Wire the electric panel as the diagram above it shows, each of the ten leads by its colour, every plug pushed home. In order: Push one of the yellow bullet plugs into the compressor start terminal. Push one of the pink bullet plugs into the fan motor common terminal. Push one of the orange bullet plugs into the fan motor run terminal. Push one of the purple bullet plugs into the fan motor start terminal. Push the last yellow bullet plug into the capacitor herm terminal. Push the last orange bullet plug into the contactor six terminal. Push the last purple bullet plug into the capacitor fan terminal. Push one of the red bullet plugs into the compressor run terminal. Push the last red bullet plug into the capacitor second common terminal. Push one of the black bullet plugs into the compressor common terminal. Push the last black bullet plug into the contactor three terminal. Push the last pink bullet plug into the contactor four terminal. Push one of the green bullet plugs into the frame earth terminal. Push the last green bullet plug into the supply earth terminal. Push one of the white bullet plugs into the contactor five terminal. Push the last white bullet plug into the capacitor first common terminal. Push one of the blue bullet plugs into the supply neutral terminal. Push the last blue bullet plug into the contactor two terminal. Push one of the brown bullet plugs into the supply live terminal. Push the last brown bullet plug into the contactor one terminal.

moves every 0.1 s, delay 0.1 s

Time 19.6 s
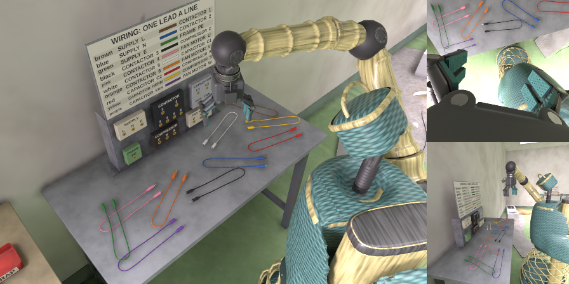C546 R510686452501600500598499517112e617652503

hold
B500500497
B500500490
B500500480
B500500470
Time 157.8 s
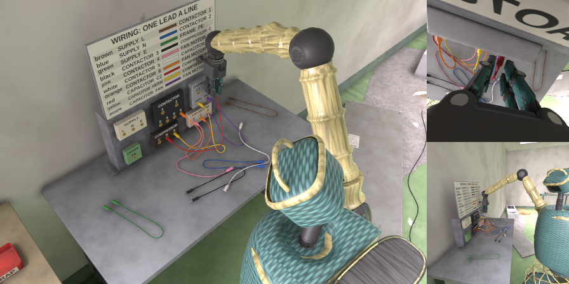C546 R501745563495600506574500567020e567639469

R500499499
R503489497
R507480492
R517480479
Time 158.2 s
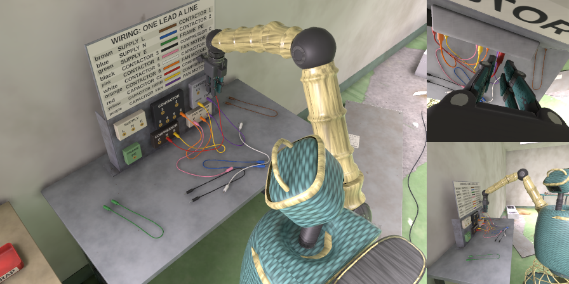C546 R503741562494600506574500567020e569637466

R525487466500498499528
R522497456499492499500
R511509449499486500500
R496521449499480499500
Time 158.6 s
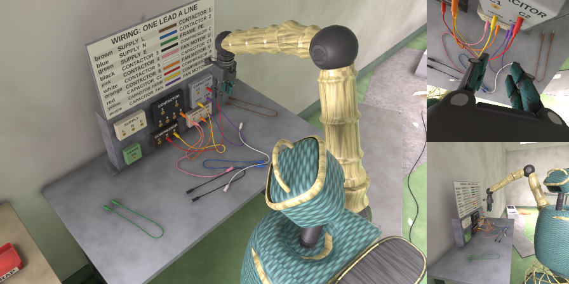C546 R511739544494600505566500575048e579630454

R485527450499475499500
R480530453499473499500
R480530453499473499500
R480530453499473499500
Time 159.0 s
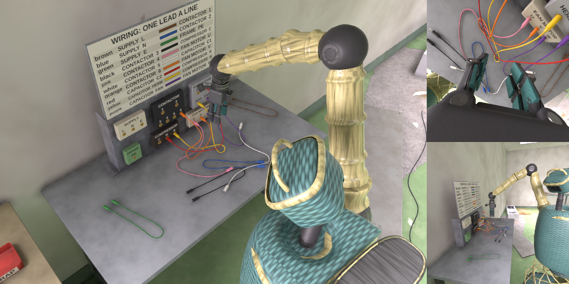C546 R502754520495600502528499596048e581629454

R478530452499473500500
R478530453499473500500
R479530453500473500500
R479530453500474500500
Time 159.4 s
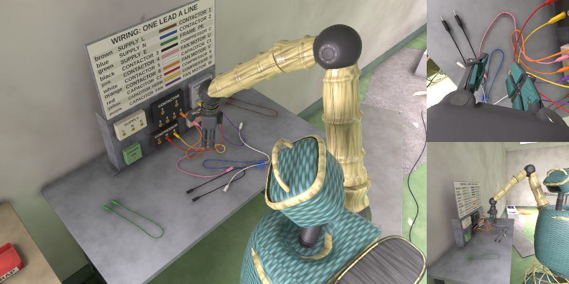C546 R494765503495600500493499600048e577631457

R479530453500474500500
R480529455499474500500
R481527457499476500500
R484521467500481500500
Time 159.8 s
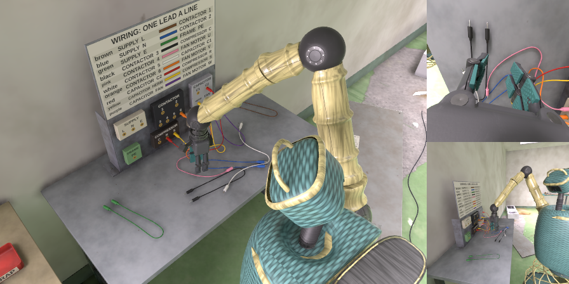C546 R485778483497600499456500590048e568635460

R489515477500487500500
R495508488499493500500
hold
hold
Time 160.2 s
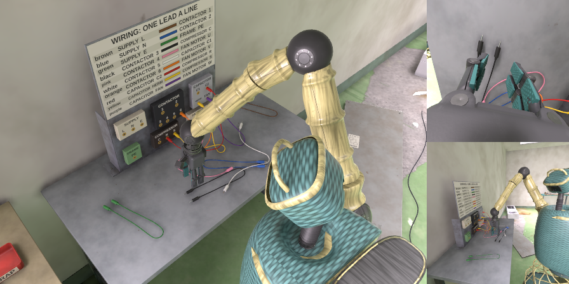C546 R482782477497600498445500583048e564637461

hold
hold
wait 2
R501500500
hold
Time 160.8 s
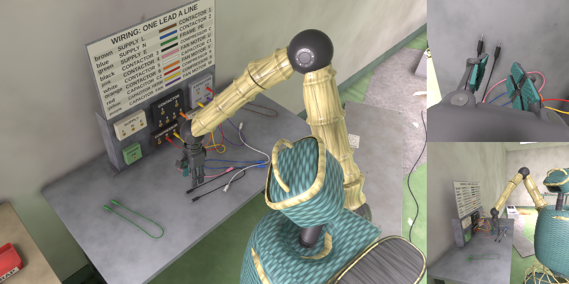C546 R482782477497600498445500583048e564637462

hold
R500499500
hold
R501505500500499500476
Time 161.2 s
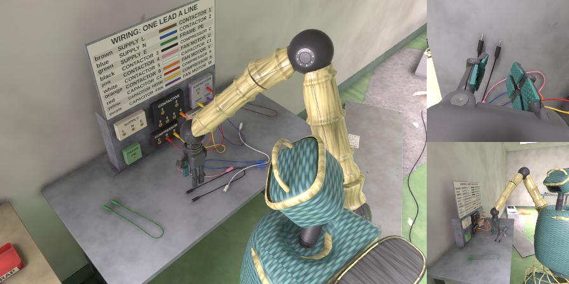C546 R482782477497600498445500583048e564636462

R501514499500498500500
R501521498500497500500
R501525498500497500500
R501522499501497500500
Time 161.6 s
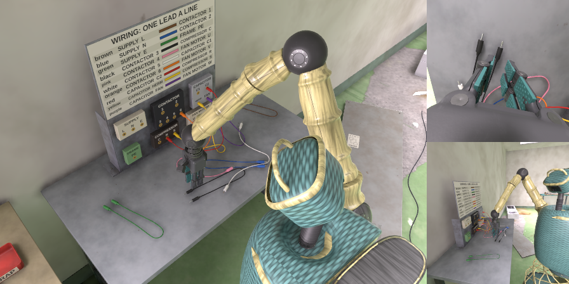C546 R483790477497600498442500581024e559640464

R501518499
R500512499
R500507499
R500504500
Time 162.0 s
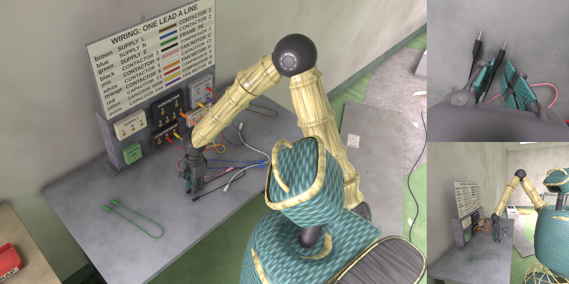C546 R483796477497600498440500580024e555642465

hold
hold
R500501500499500500490
R500501500499500500490
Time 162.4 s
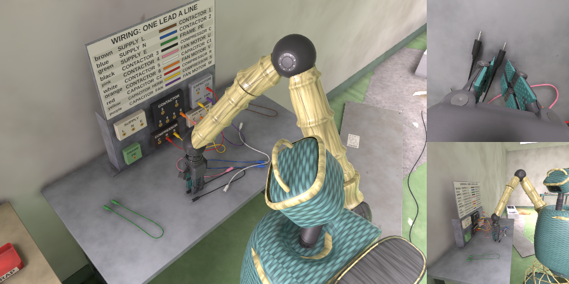C546 R483796477498600498440500580022e555642465

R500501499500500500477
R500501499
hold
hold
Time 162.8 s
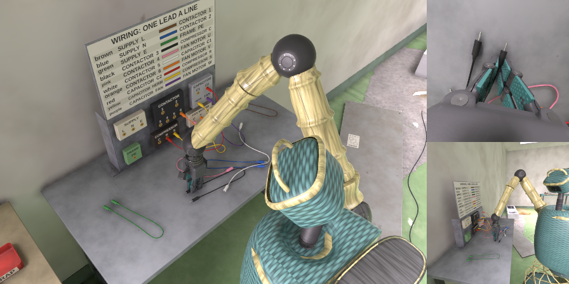C546 R483796476498600498440500580010e554642465

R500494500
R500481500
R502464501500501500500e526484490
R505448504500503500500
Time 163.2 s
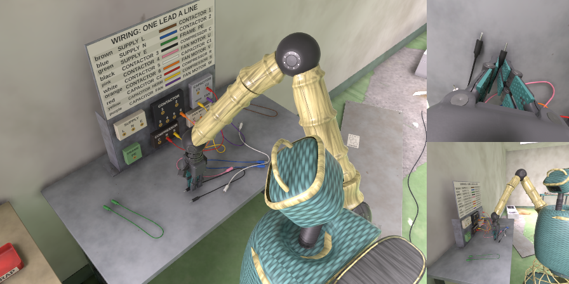C546 R483788477497600498441500581011e560638463

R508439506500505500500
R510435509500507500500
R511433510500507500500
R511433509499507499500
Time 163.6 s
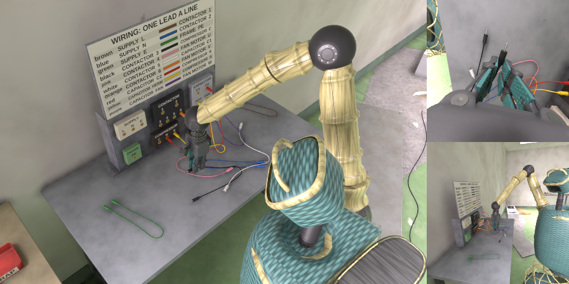C546 R488757480496600499449499586011e581630455

R511433509499508499500
R512433510500508499500
R512433510500508499500e538495491
R511433510500507499500e543505516
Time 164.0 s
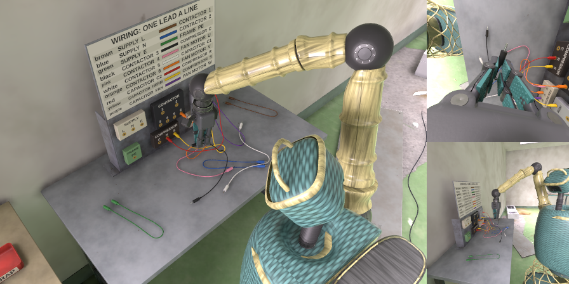C546 R493728484496600499460500592010e599626449

R511433511500507499500e545513535
R512433512500508500500e542519543
R511433510500508500500e534523545
R511433510500508499500e524524544
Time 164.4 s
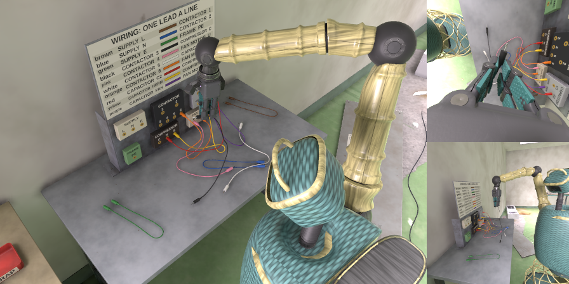C546 R497703488496600500469499595010e617633464

R511434511499508499500e515525542
R511434511499508499500e507519532
R514435513500508499500e502507511
R516436516500508499500e500497494
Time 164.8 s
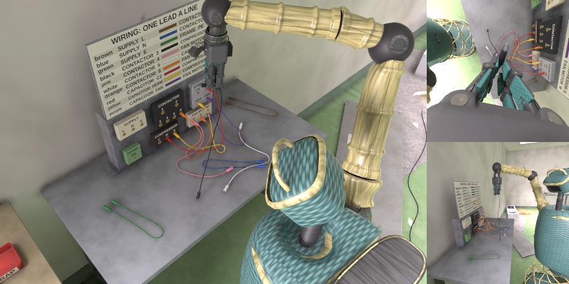C546 R504671493496600499482500598010e622640476

R522444524500509499500e503496491
R529455535500510500500e508499496
R536472545500509500500e514504503
R541489551501509499500e520510509
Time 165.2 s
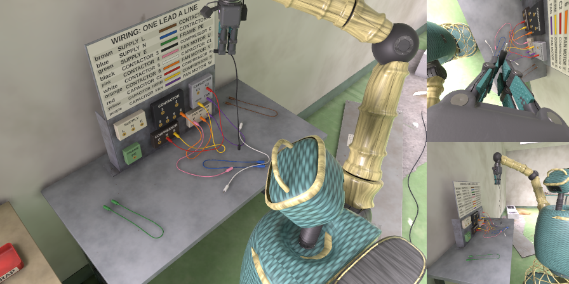C546 R515654506496600499493501600010e626640474

R542504554501509499500e523514513
R541513554500508499500e525517515
R541519552500508499500e525518516
R540524551501508499500e525519516
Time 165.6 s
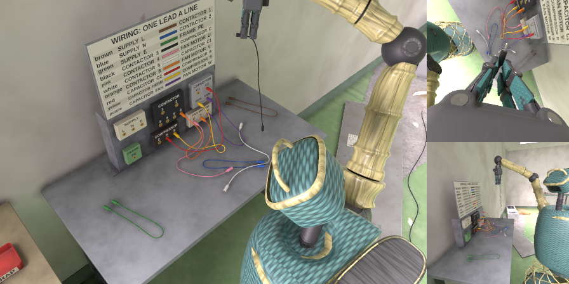C546 R534658528496600499506501600010e637647481

R538529550501508499500e525520515
R538533549501508499500e525522515
R536538547501508500500
R533542544501508500500
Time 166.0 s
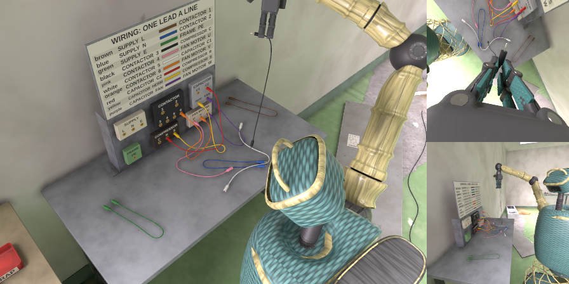C546 R550672549496600500517500599010e648656487

R523548535500509499500
R509556523500510499500e514521513
R491558508501511499500e508516512
R475553492501510500500e499507508
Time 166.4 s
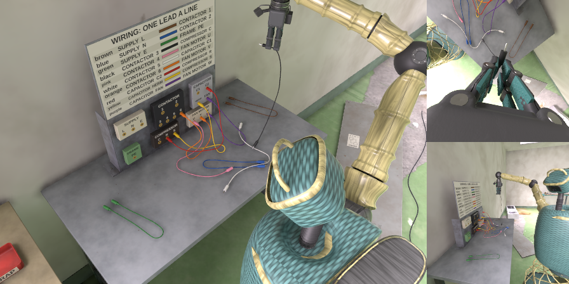C546 R555696560498600501531500595010e654664492

R463545478500508500500e491498504
R458540470500508500500e485495503
R456537468500507501500
R457538469500507501500
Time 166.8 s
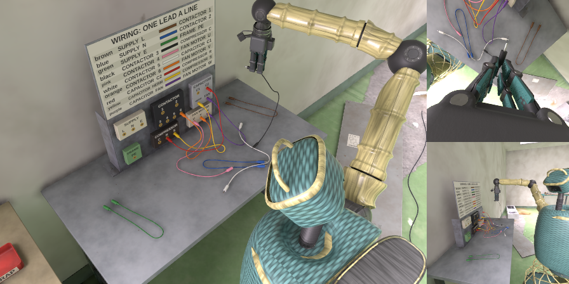C546 R538714549498600502542499591010e647662494

R457538469500507501500e473491504
R455538468500507501500e470492505
R455538469499507501500e465491504
R456537469499507501500e462490503
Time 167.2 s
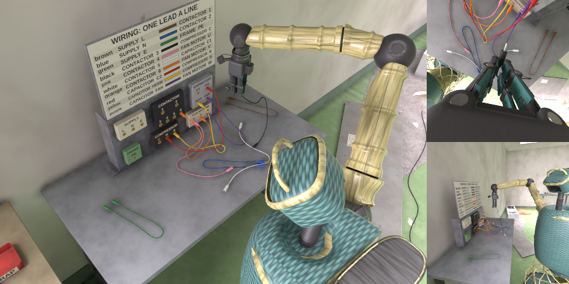C546 R517733535498600502553499585010e633658495

R456537469500507501500e459491503
R456538468500507501500e456492502
R456538469500507501500e453494501
R456538469500507501500e450495500
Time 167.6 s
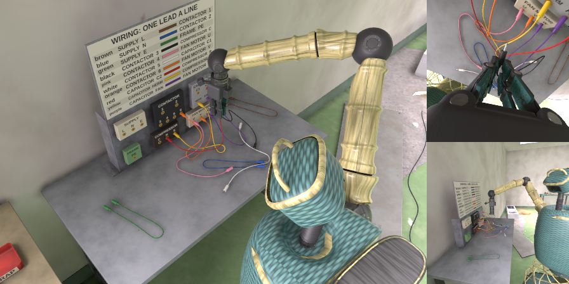C546 R501748524499600502561499579010e614654496

R456538469499507501500e448497499
R456538468499507501500e446499498
R456538468500507501500e444501496
R456538469500507501500e443503494
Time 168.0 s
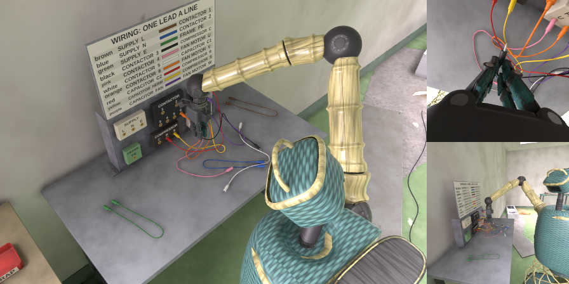C546 R482764511499600502569499572010e590653495

R457536476500506501500e441503490
R457533488500505501500e444507492
R462525501500503501500
R471517512
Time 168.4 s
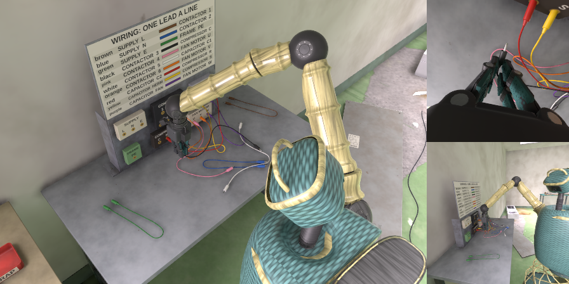C546 R465778505499600502574499567010e567656493

R483509514500501501500
R492503507
hold
hold
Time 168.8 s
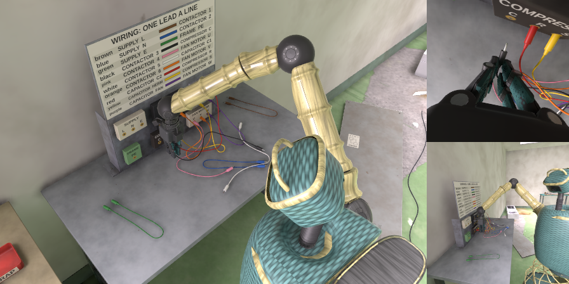C546 R460781509498600502575500567010e563659495

hold
hold
R494502505501500501500
R488504509502499502500
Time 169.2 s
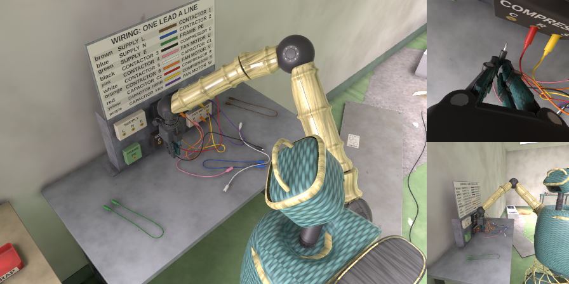C546 R459781510498600503574500567010e562660495

R488503509
R491501507
R494500506
R494500506
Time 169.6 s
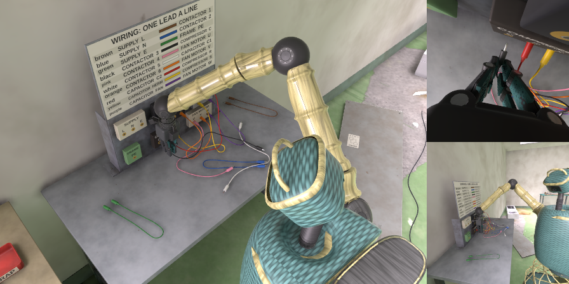C546 R455782513497600504574500567010e559662495

R494500506e498506505
R494499505
R496499503
hold
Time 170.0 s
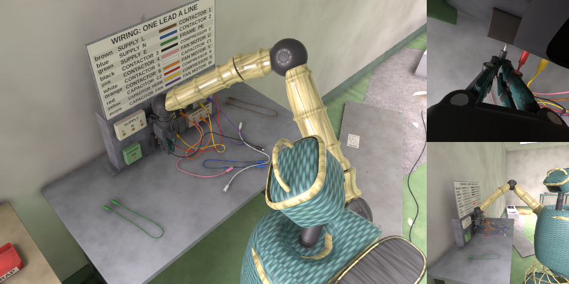C546 R454782515497600503574500567010e558664497

hold
hold
R500500500
R503500497
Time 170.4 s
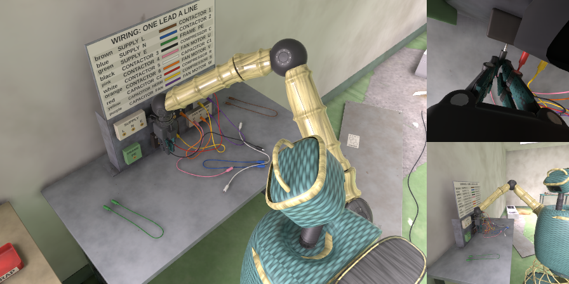C546 R454782515497600504574500567010e558663497

R503501496
R502502498
R500503501
R498502503
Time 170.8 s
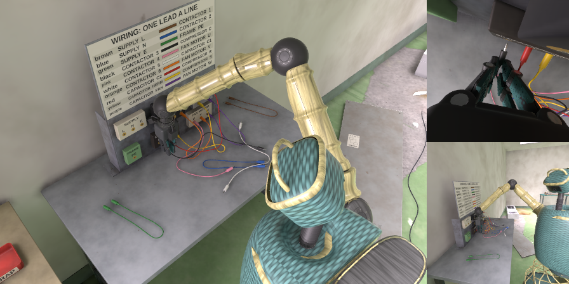C546 R454783514496600504574500567010e559663496

R497500503
R497499503
hold
R498500502
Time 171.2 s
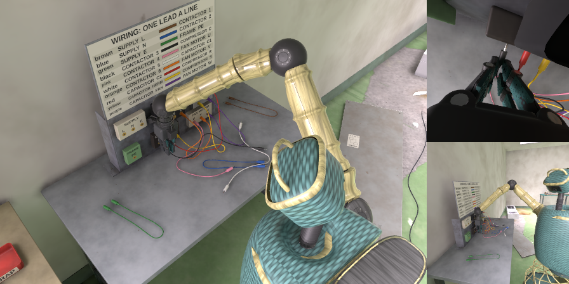C546 R454783515497600504574500568010e558664497

R498500501
hold
R500500502500501500500
hold
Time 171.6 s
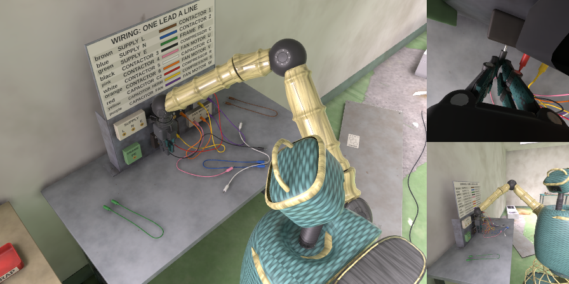C546 R453783515496600504574500568010e558664497

R500499502
R499498503
R498498504
R498497504
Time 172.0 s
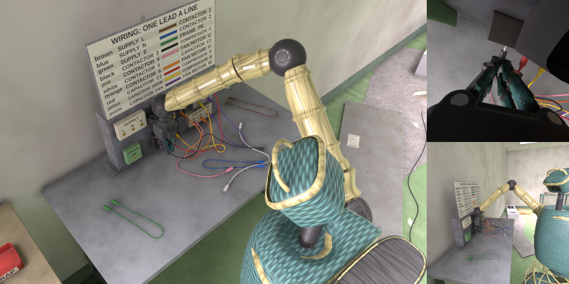C546 R453783515497600503574500568010e557664497

R498497504
hold
hold
R499498503504501504500
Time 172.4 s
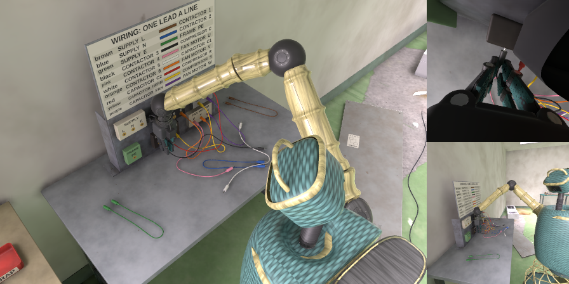C546 R453783515497600503574500568010e557664497

R499498503507501507500
R497498503508501507500
R496497504507501506500
R494497507
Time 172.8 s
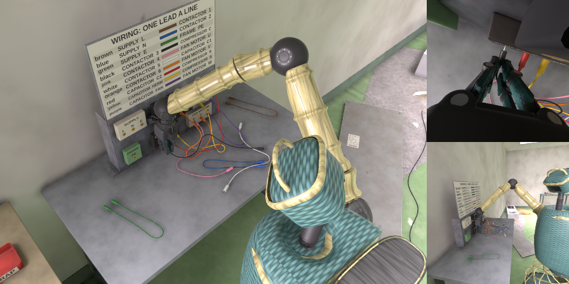C546 R453783516490599512574500567011e558660493

R492497509e499502502
R493498509
R496499506
hold
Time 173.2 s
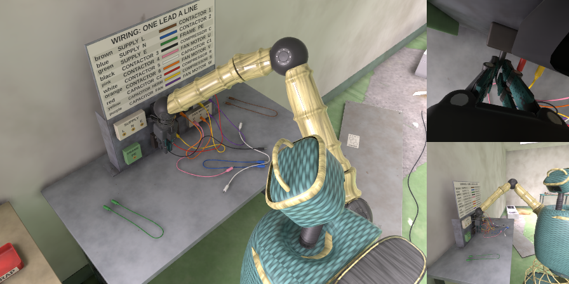C546 R451782517489599512574500567010e558661494

hold
R499499502
R501499500
hold
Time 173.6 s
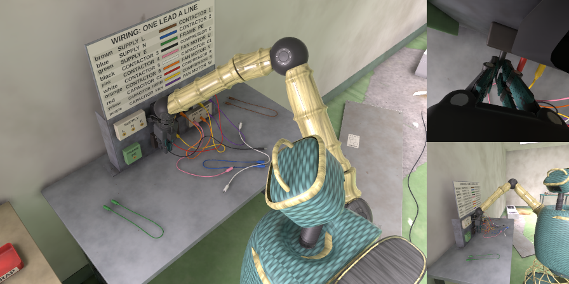C546 R451783517488599512574500567010e558660493

R501499500
R502499500
hold
R502499500501501500510
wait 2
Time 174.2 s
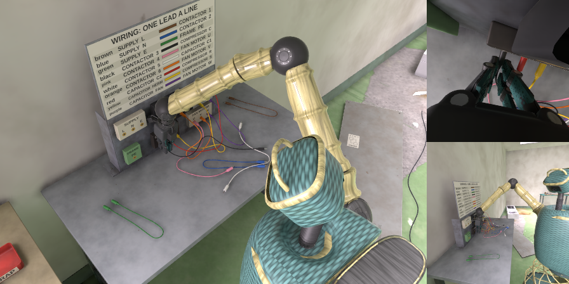C546 R452782517488598513574500567020e558659492

R500500500500500500500
R499498499
R502489496
R507479491
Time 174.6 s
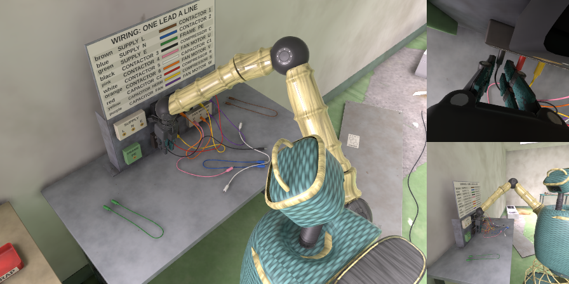C546 R452782517488598513574500567020e559658492

R519478479e522481489
R532484470500503500527e527476483
R545487475499513499500
R553487486498525498500
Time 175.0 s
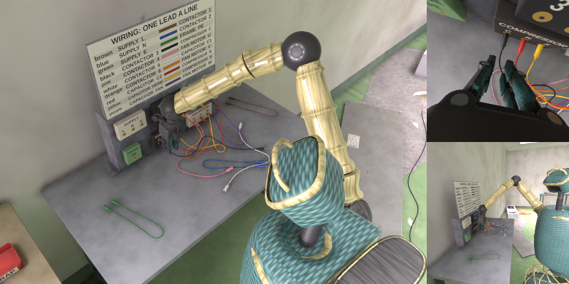C546 R465773506489598514579500561037e569648484

R555487500497536498500
R554489511497542498500e521477471
R554493517497544498500e518482476
R553498518497544499500e514485478
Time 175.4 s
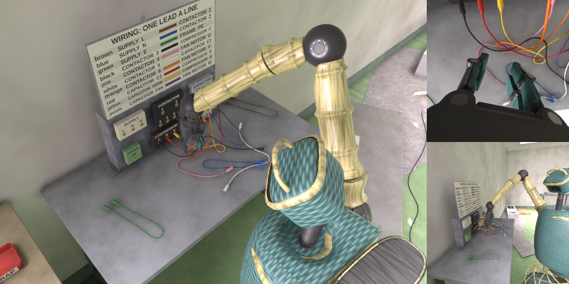C546 R486769508497599514599501515047e579637471

R553504518497545499500e509487479
R553510517497545500500e504491483
R552514518497545500500e502493487
R552515518497545500500e501495490
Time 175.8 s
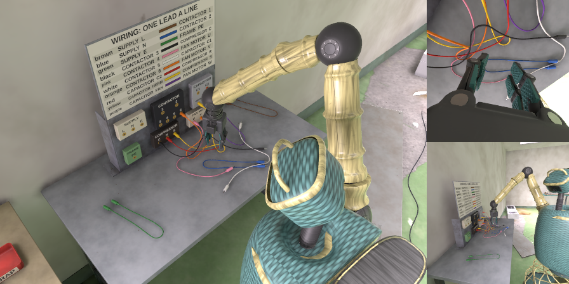C546 R512772516505600508583501444047e583633464

R552516517498544501500e500497492
R552516517499544501500e501497494
R550515516499543501500
R547514515499540501500
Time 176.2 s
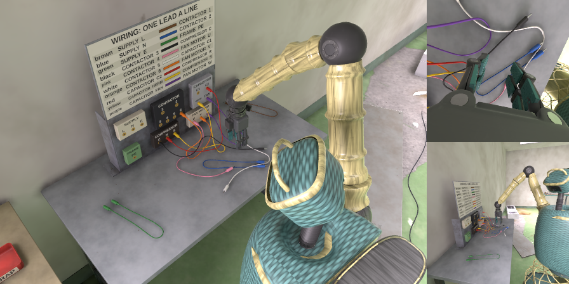C546 R534779523505600501531500405047e584632462

R537511512500532501500
R526507509500522501500e500500501
R513503504500511500500e501500501
R505501501e499500500
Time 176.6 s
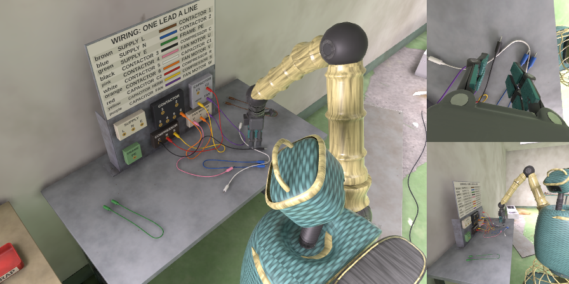C546 R546782527503600499496499400048e585632462

R500500500e498500499
Re498500499
hold
hold
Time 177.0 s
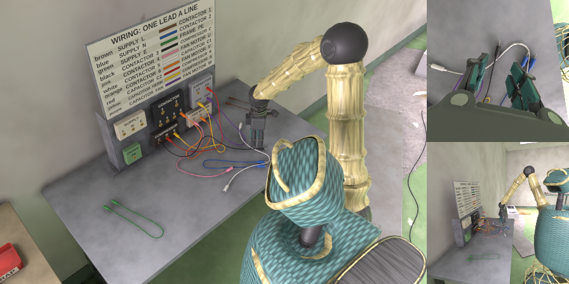C546 R546782527503600500496500400047e585632462

R498500499
hold
hold
hold
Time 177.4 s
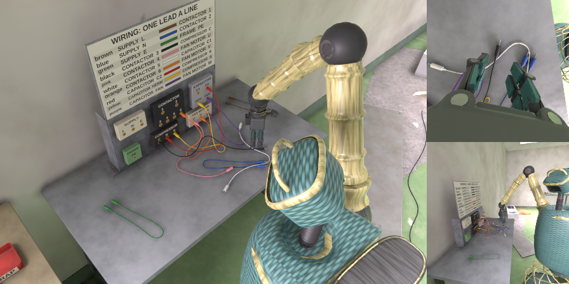C546 R546782527503600500496500400048e584632462

R512506501500501500476
R526514502
R536521503500500500500e517505515
R537523504e517506518
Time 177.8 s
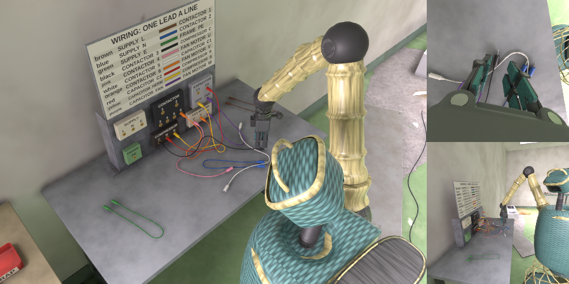C546 R556788528503600500495500400023e588633466

R526521502e508507516
R512517501
R503511500
R500505500
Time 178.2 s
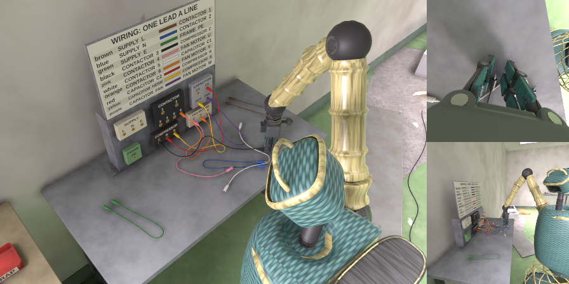C546 R563795528503600499495500400023e590636472

R493501500
R484500500
R478500500
R477500500
